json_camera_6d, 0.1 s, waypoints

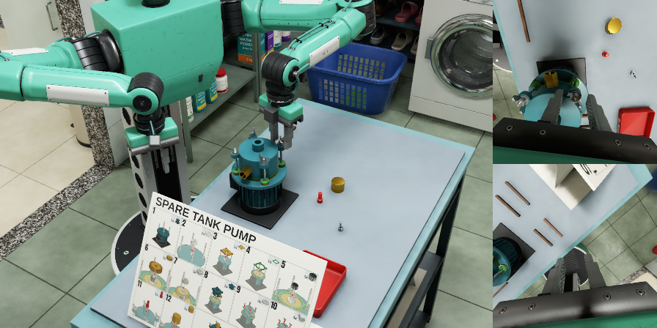R -209 13 1401, 3 78 62, -91 28 -31, 32. L 90 -62 1550, 5 78 62, 68 43 -59, 38. Base. Camera 1123, -4 -79 -61
{"right": {"position": [-0.209, 0.013, 1.401], "rotation": [0.420, 0.553, -0.719, -0.907, 0.279, -0.315], "gripper": 0.032}, "left": {"position": [0.090, -0.062, 1.550], "rotation": [0.731, -0.448, 0.515, 0.681, 0.429, -0.594], "gripper": 0.038}, "base": [0.000, 0.000, 0.000]}

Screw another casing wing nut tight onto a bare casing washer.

{"right": {"position": [-0.209, 0.013, 1.401], "rotation": [0.421, 0.548, -0.723, -0.907, 0.279, -0.316], "gripper": 0.032}, "left": {"position": [0.091, -0.062, 1.550], "rotation": [0.721, -0.455, 0.523, 0.692, 0.422, -0.586], "gripper": 0.038}, "base": [0.000, 0.000, 0.000]}
